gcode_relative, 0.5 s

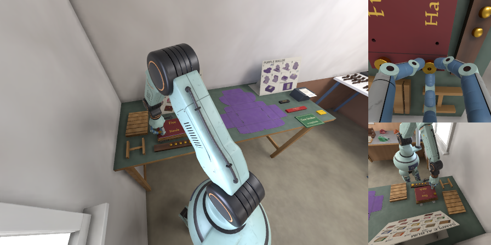R 488 -57 70, -1 0 -100, -56 83 0, 19, tips 0 -18 146, 15 8 146, -14 9 146. Base. Head -43 50. Camera 27 157 731, 47 -45 -76, -69 -73 0

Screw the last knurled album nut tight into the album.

G91 G1 X0.4 Y0.1 Z-0.3 A0.0 B-0.2 C-60.4 S3.6
M100 (middle) 0.9 -0.3 -0.6
